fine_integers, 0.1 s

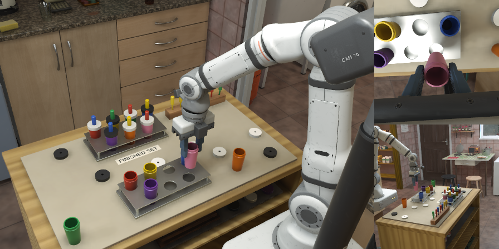R 412 131 1058, 1 0 -100, 5 -100 0, 40. Base. Camera -305 631 1815, 66 -44 -61, -53 -85 5
41184,13106,105817,-31400,-741,-202,3981,0,0,0

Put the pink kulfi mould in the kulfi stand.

41190,13109,105000,-31399,-744,-171,3339,0,3,-3
